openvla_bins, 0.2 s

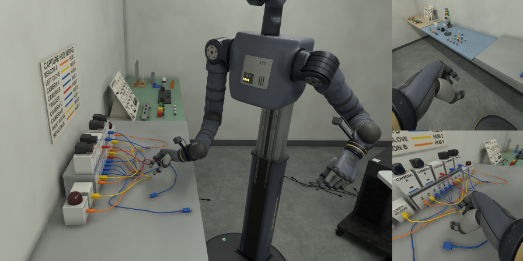R -179 161 1316, -70 71 3, -45 -47 76, 18, tips 15 23 125, 15 69 125, 6 43 74, -9 40 65, -22 39 60. L 397 170 1002, -53 69 50, 36 -35 86, 17, tips 15 -24 124, 15 -69 126, 6 -43 74, -9 -40 66, -21 -39 60. Base. Camera 776, 5 -92 -40

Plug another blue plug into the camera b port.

151 148 122 124 115 97 14 128 130 128 128 127 128 128 129 128 128 129 129 129 128 128 128 128 128 128 128 128 45 128 128 128 128 128 128 128 128 128 128 128 128 128 128 128 128 128 128
